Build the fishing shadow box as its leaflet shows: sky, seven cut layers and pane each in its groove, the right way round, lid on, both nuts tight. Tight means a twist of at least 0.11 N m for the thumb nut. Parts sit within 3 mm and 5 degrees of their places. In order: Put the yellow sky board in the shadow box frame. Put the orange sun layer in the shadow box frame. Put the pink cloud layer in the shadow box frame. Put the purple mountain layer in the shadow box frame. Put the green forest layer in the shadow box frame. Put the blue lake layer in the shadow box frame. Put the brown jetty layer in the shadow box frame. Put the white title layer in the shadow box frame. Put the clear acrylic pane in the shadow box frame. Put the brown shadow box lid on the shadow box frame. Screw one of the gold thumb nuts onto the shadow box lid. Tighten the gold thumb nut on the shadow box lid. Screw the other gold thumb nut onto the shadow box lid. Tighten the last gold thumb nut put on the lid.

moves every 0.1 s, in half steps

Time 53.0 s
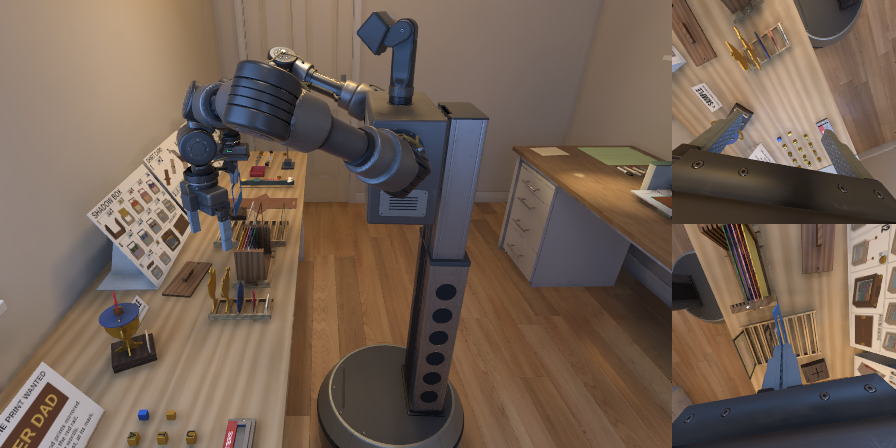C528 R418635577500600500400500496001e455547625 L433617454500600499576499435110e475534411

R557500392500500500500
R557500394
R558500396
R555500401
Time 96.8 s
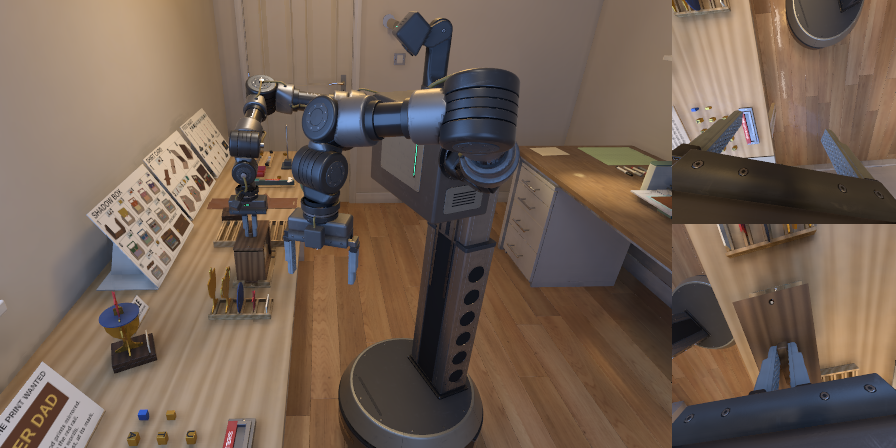C528 R435664541500600500400500496014e442566595 L496617420500600500596499472110e551534398

R500512500500500500521
hold
hold
hold
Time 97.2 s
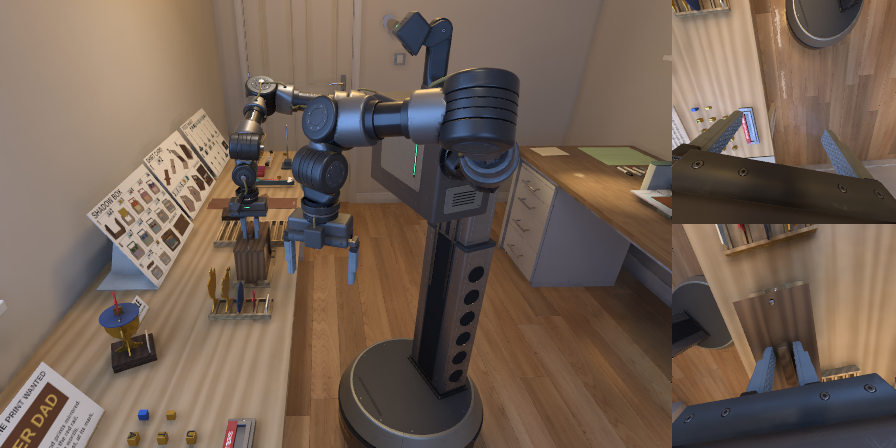C528 R435666541500600500400500496033e442566594 L496617420500600500596499472110e551534398

hold
hold
hold
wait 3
R501484502
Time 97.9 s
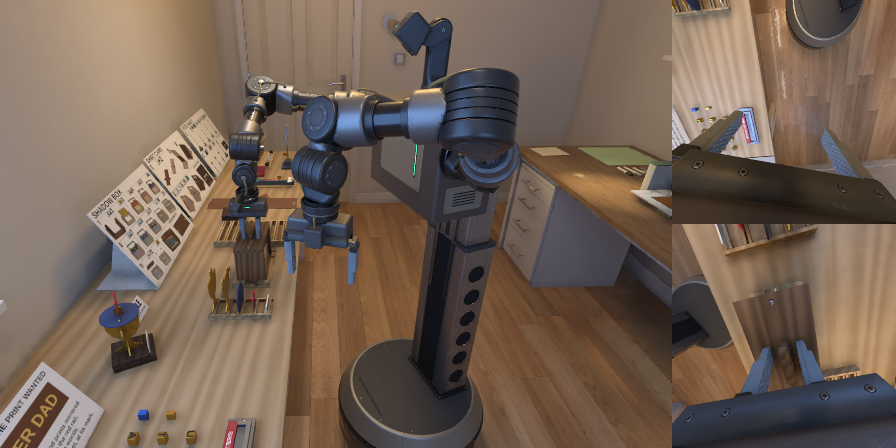C528 R435666541500600500400500496035e442566594 L496618420500600500596499472110e551534398

R501468502
R500452500
R500446500
R500450500
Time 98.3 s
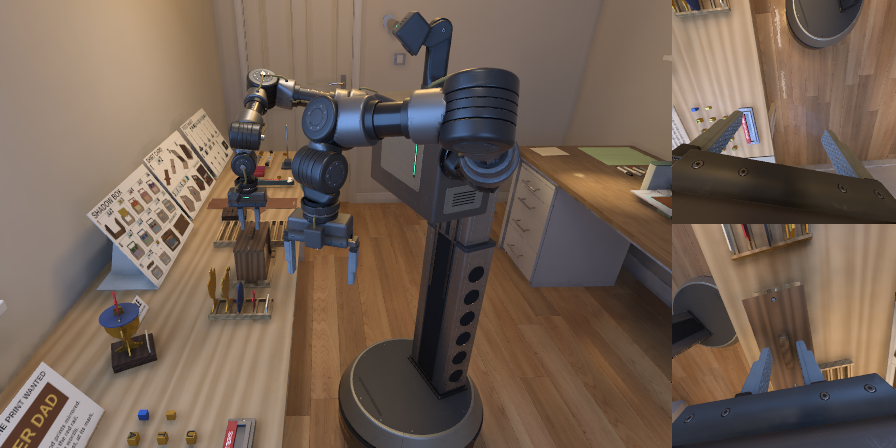C528 R435658541500600500400500496035e443561596 L496617420500600500596499472110e551534398

R500458500
R500474500
R500488500
hold
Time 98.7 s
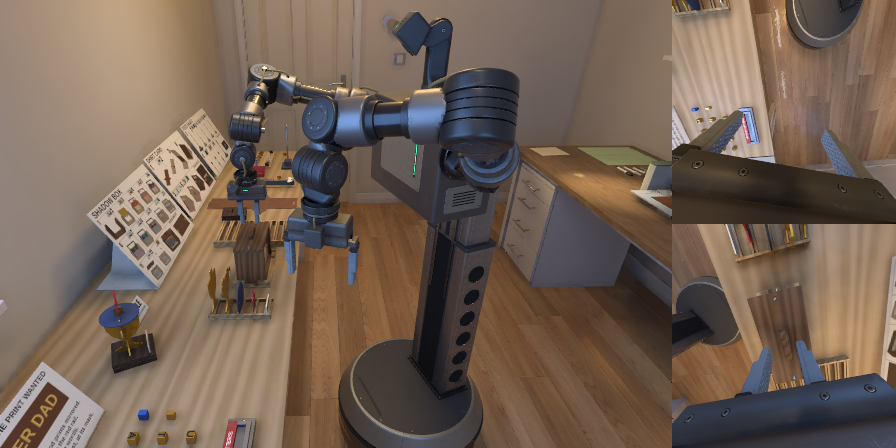C528 R435652541500600500400500496035e444557596 L496617420500600500596499472110e551534398

R500500500
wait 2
B501500502
B505500509
B512500520
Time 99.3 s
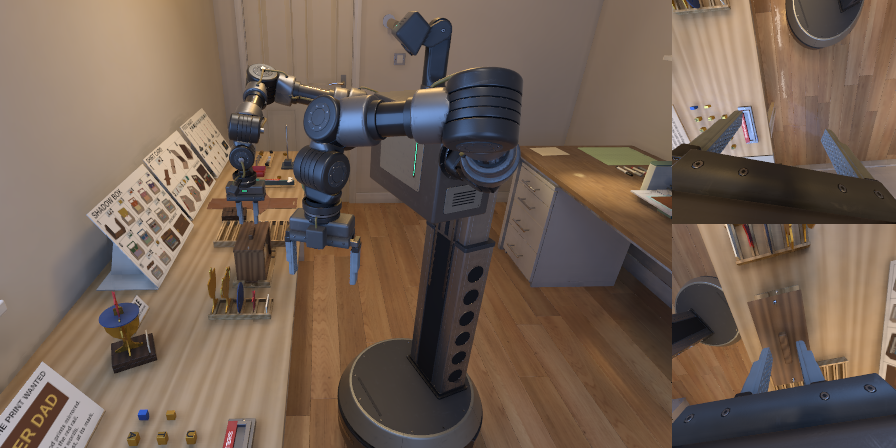C528 R434652539500600500400500494035e442557595 L497617419500600499596500474110e552534398

L499502496 B518500531
R496502493 B524501541
B529501549
R501500496 L501500498 B534502557
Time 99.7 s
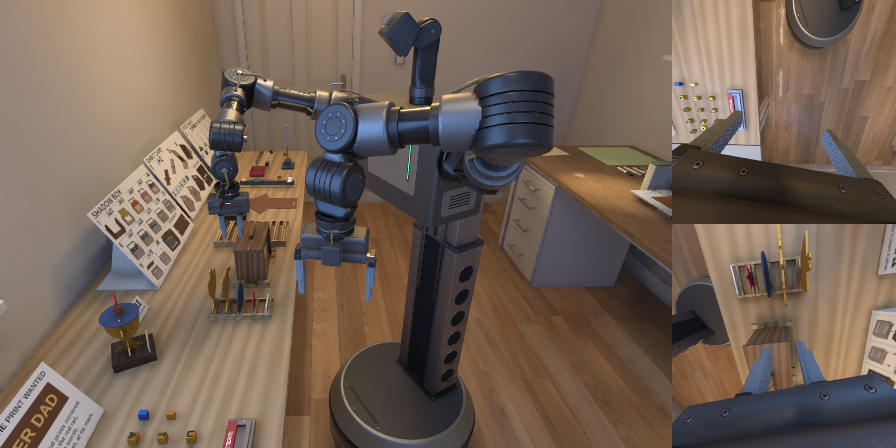C528 R426652515500600500402500482035e428557574 L503617404500600500599499486110e560534391

B537502564
L502500499 B541503571
B545503577
R501500496 L503502495 B547503580
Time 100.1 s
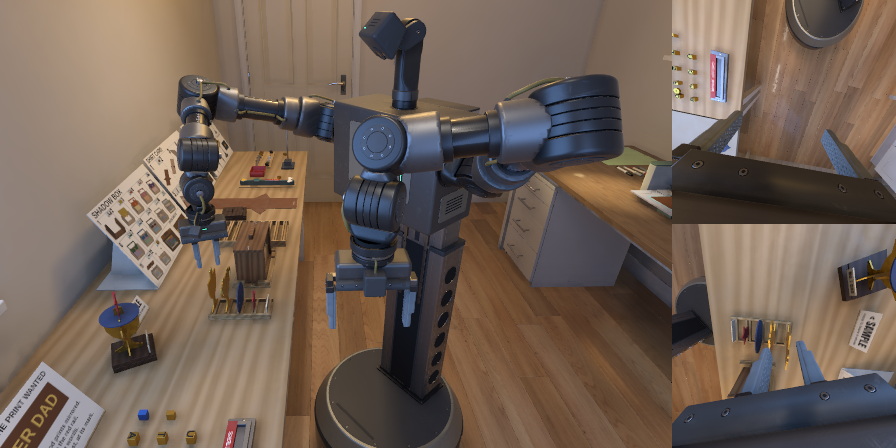C528 R419652475500600500408500461035e410557535 L519617384501600500600499508110e576534383

B547504582
B547504582
B547504580
B546503578
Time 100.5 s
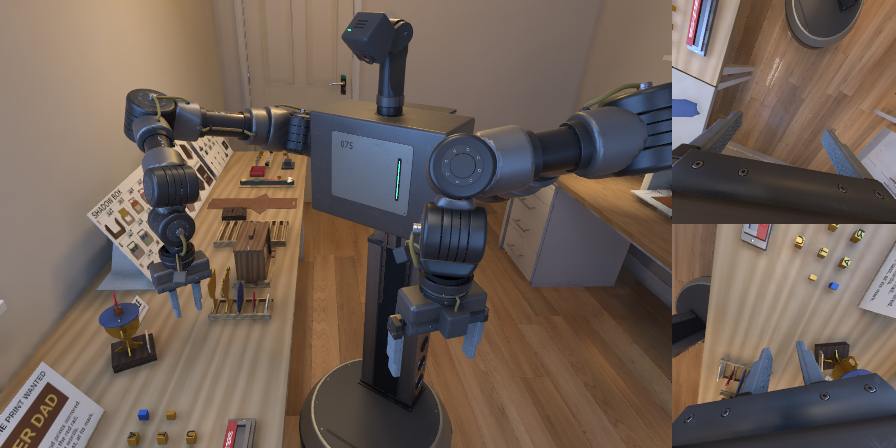C528 R423652429500600500420500440035e399557485 L541617364501600500595500531110e597534378

B543503574
B540503570
B537503565
B532502555
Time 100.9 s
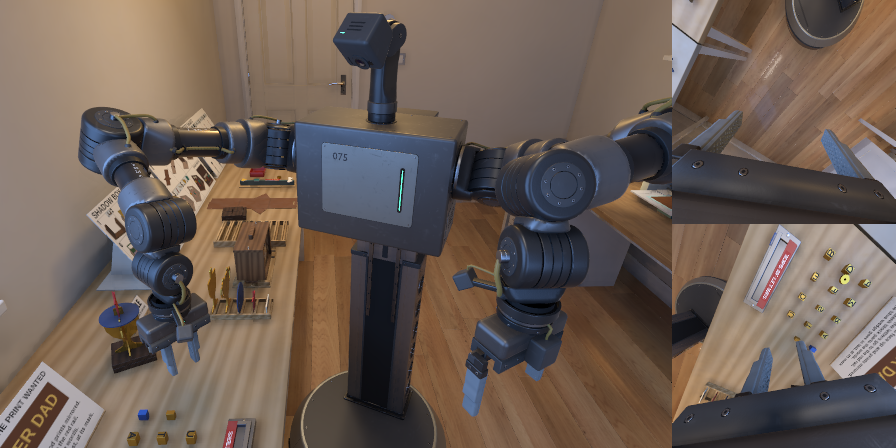C528 R433652392500600500434500425035e399557441 L563618352501600500587499550110e615534377

R501498504 L501498504 B528502546
L497498503 B522501537
B516501528
R497498505 L497498503 B509501517
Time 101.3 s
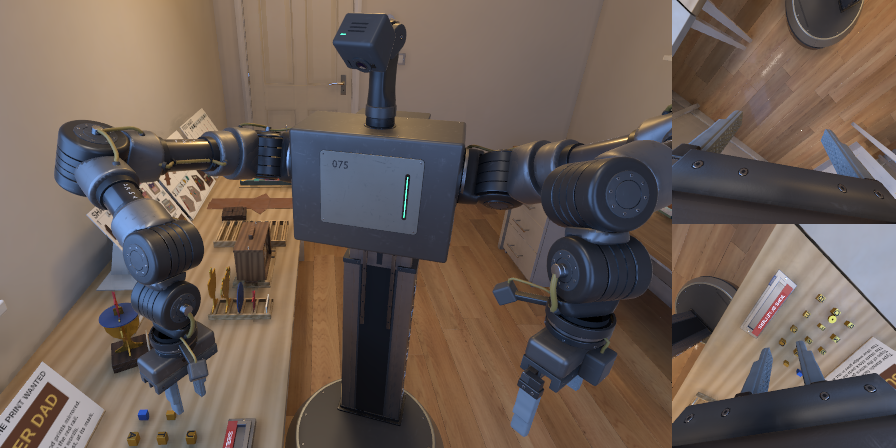C528 R441652375500600500441500419035e403557417 L573618348501600500582499558110e624534378

R497498505 L497498503
hold
hold
hold
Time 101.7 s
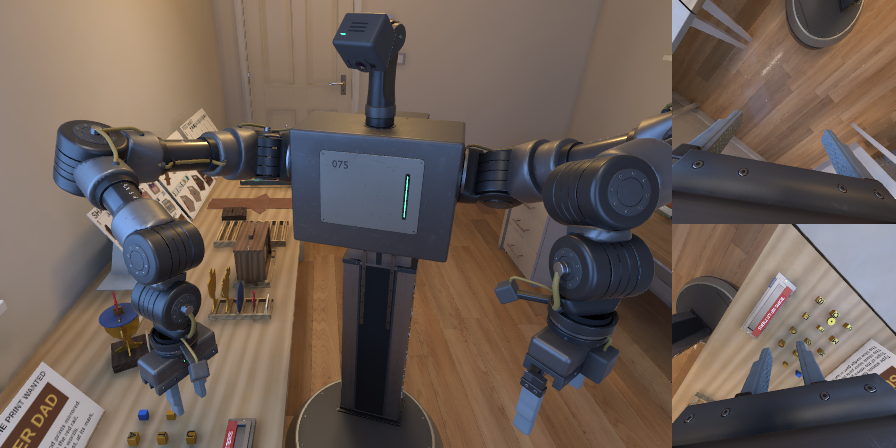C528 R441652375500600500442500419035e403557415 L573617348501600500581500558110e625534378

hold
hold
hold
hold
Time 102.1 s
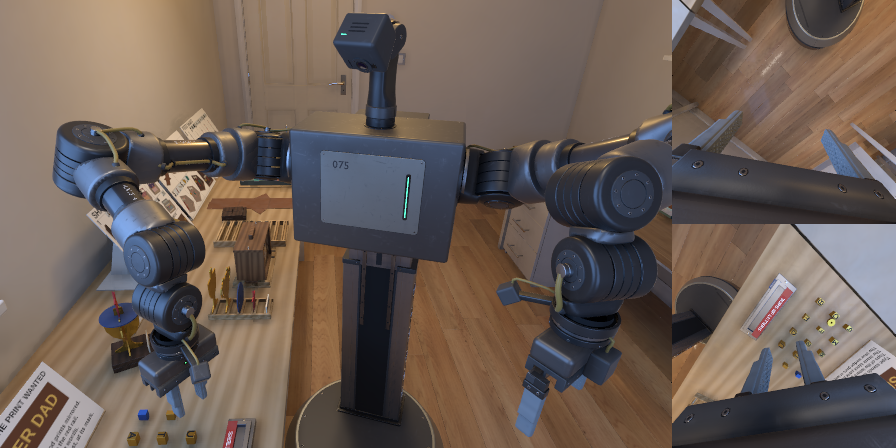C528 R441652375500600500442500419035e403557415 L574618348501600500581499559110e625534378

hold
hold
R497502497 B500500500
R486514487500506500500
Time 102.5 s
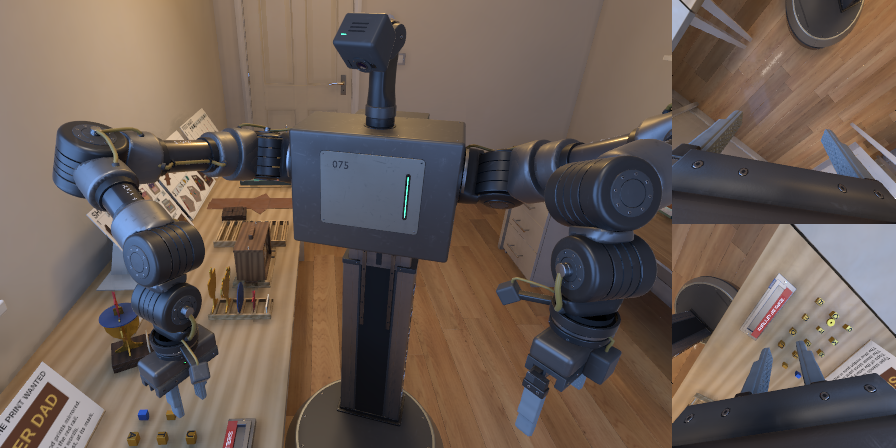C528 R441652374500600500442500419035e403557415 L574618348501600500581499559110e625534378

R471530475500512500500
R455546462500520500500
R444556451500524500500
R437564442500526500500
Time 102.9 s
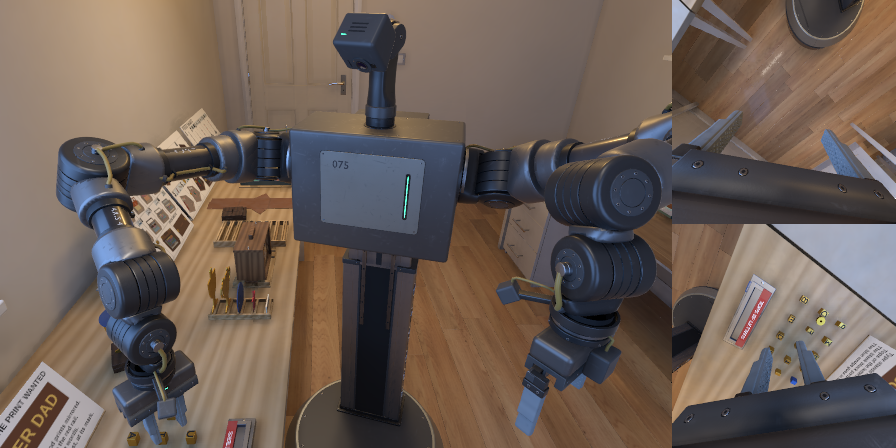C528 R432662366500600500431500428035e403564413 L574617348501600500581499559110e625534378

R435568440500528500500
R437566442498528501500
R441564447498526501500
R451558455498522501500
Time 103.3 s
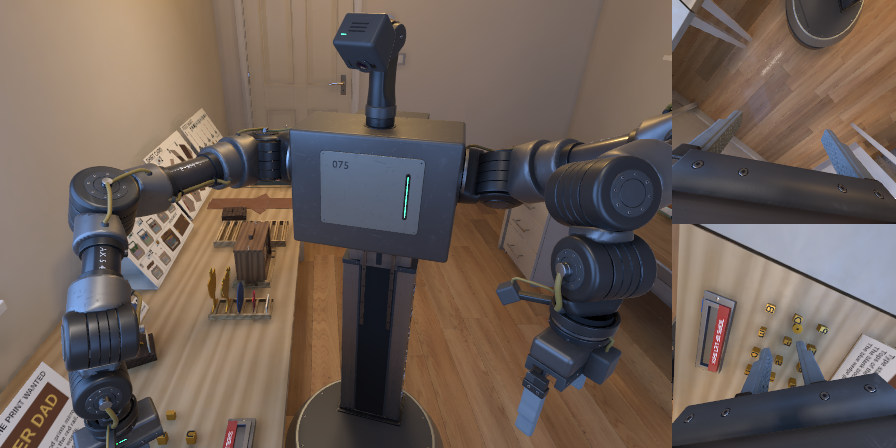C528 R420675356500600501419501441035e407575409 L574618348501600500581499559110e625534378

R460554465498518501500
R476546477498512501500
R486538487
R494522493
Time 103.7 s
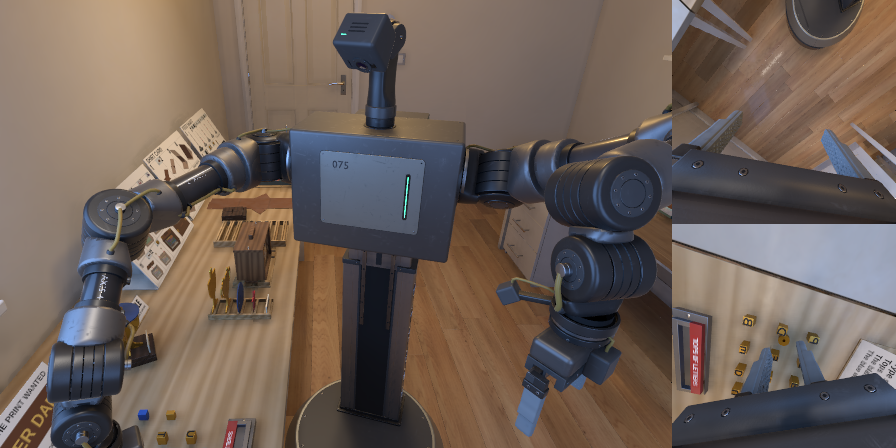C528 R415683351500600500415500447035e411583406 L574618348501600500581499559110e625534378

hold
hold
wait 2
R500524506500506500500
R499548513500514500500
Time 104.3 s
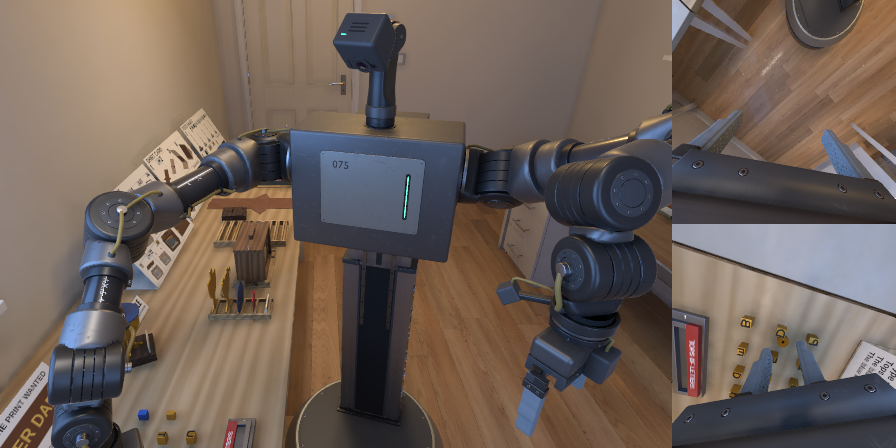C528 R415685352500600500415500448035e412585406 L574618348501600500581499559110e625534378

R500564515500514500500
R498560509500510500500
R499548504
R501532502
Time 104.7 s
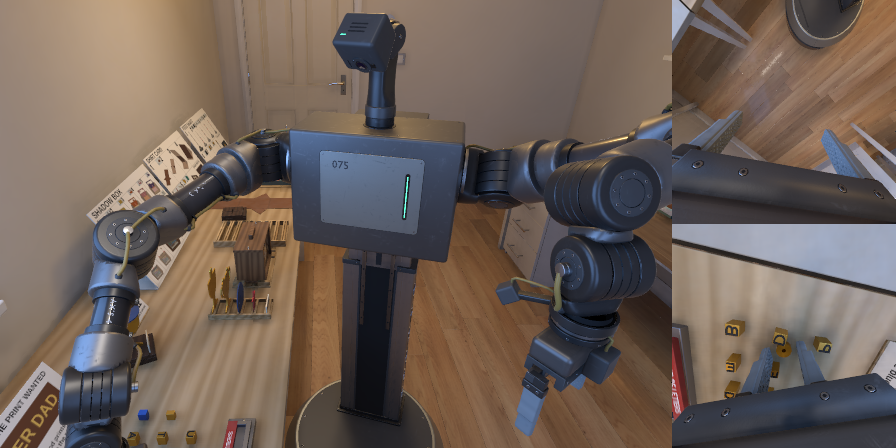C528 R415697354500600500411500455035e413594406 L574618348501600500581499559110e625534378

R500516500
hold
hold
R500498500500500500480
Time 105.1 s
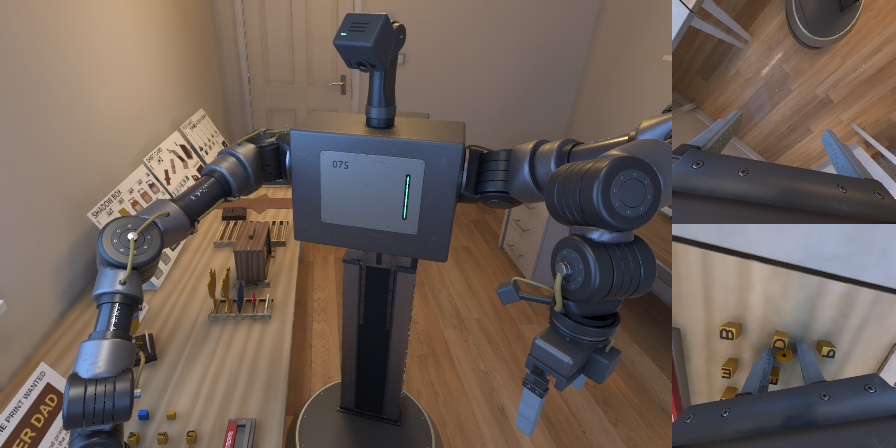C528 R415699354500600500411500454035e414596406 L574618348501600500581499559110e625534378

hold
hold
hold
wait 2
R501478502500500500490
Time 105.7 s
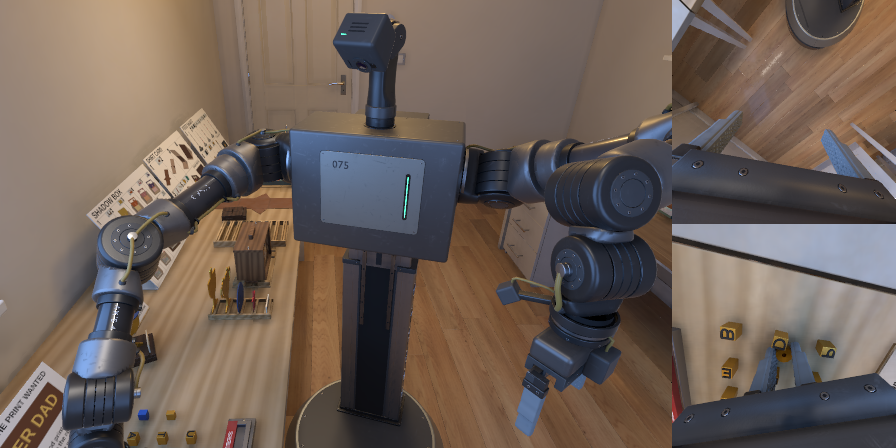C528 R415698354500600500411500454021e414595406 L574618348501600500581499559110e625534378

R499454504
R499428504
R504416509
R518410520
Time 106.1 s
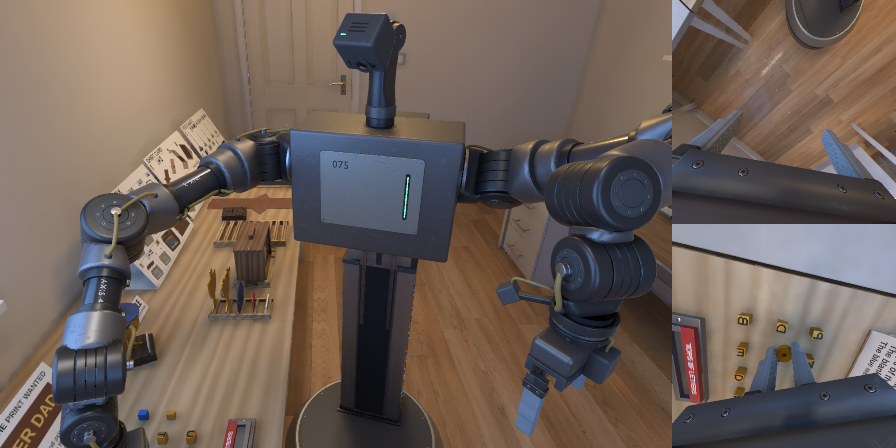C528 R415684355500600500411500455021e409586408 L574618348501600500581499559110e625534378

R534414537
R543426545
R543434547e471450524
R538448542e482458517
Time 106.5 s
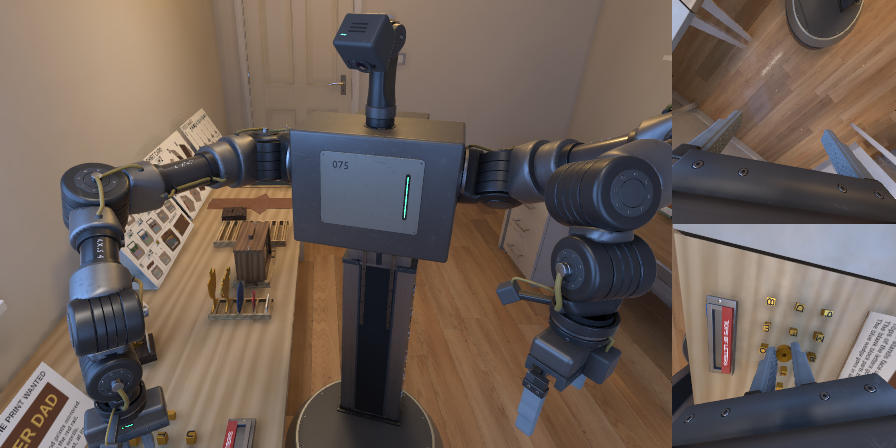C528 R423670363500600499411500454021e402575413 L574618348501600500581499559110e625534378

R531460533
R520476520
hold
R501500502
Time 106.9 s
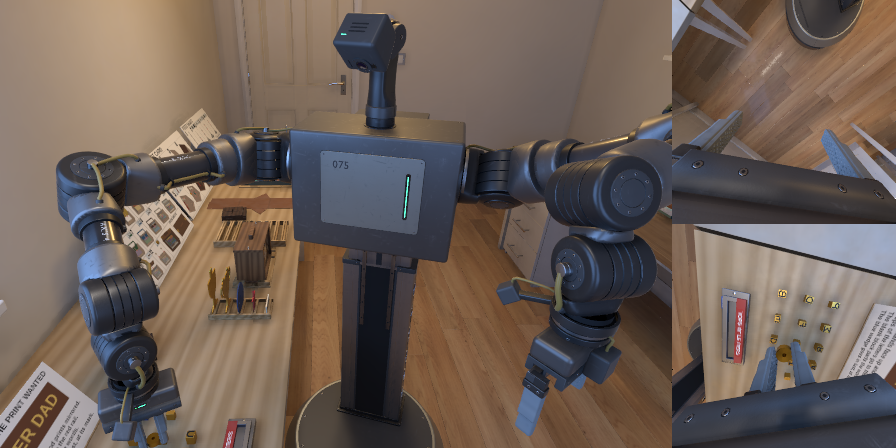C528 R426666366500600500411500454021e400570415 L574618348501600500581499559110e625534378

hold
hold
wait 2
B497500500
B490500499
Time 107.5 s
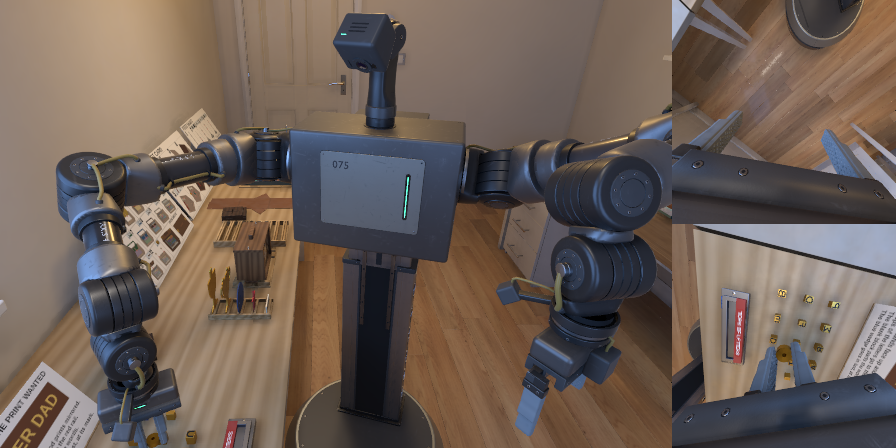C528 R426666366500600500411500455021e400571415 L574618348501600500581499559110e625534378

B483500498
B476500498
B469500498
B462500497
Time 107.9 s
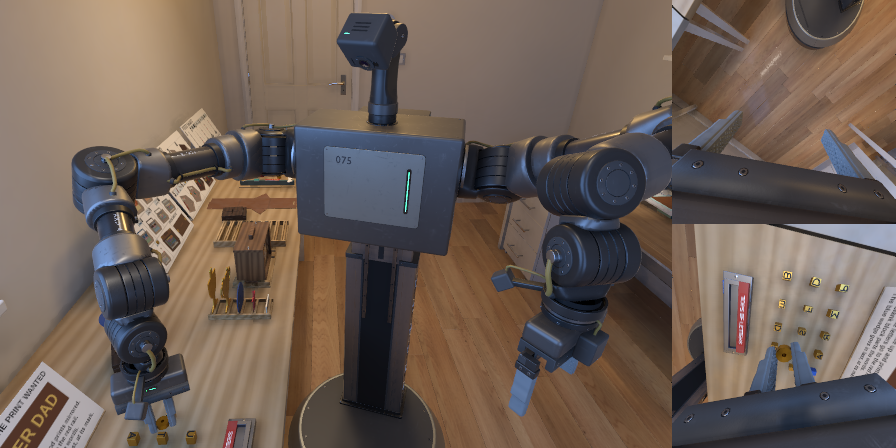C528 R427666377500600500410500456021e402571426 L575618357501600500582499558110e627534387

B457500496
B451500495
B446500494
B440500493
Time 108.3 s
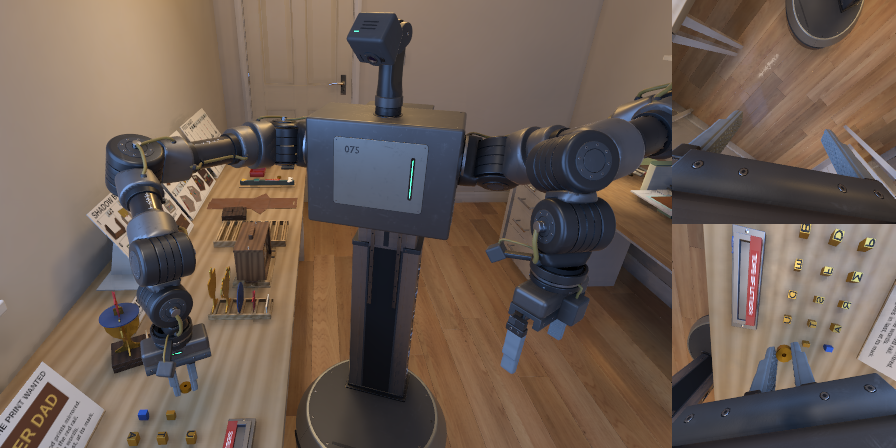C528 R431666397500600500410500457021e407571447 L579618375501600500583499556110e631534404

B436500492
B433500492
B430500491
B428501490
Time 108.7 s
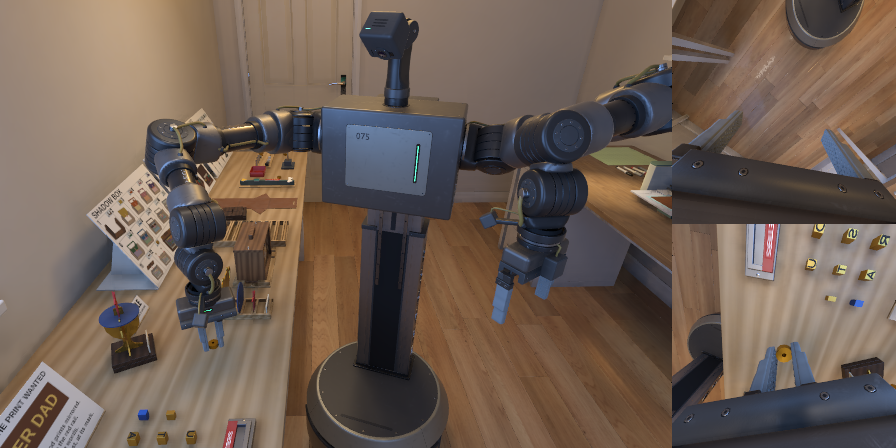C528 R437666426500600500409500459021e413571476 L584617401501600500584499555110e637534429

B425501490
B426501491
B425500492
B424501491
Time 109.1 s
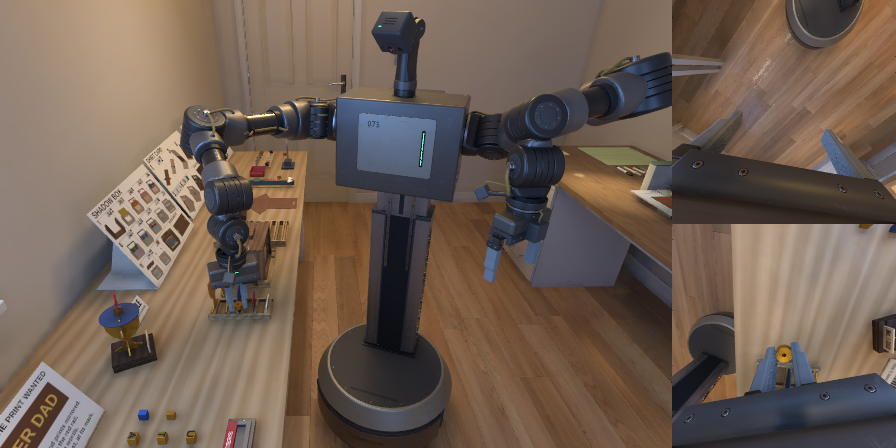C528 R444666459500600500408500461021e422571510 L590617430501600500585499552110e644534456

B425501491
B429501491
B430500493
B434500493
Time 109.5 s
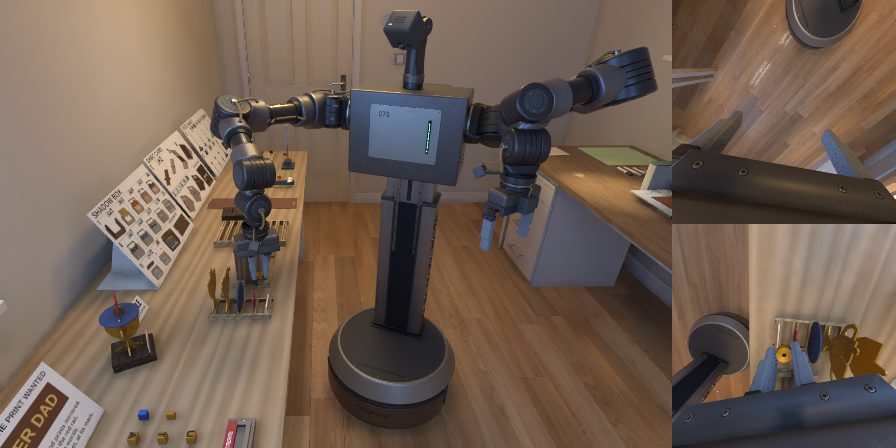C528 R452666491500600500407500464021e431571542 L597617458501600500587500550110e651534482

B437500492
B441500491
B447500493
B452500494
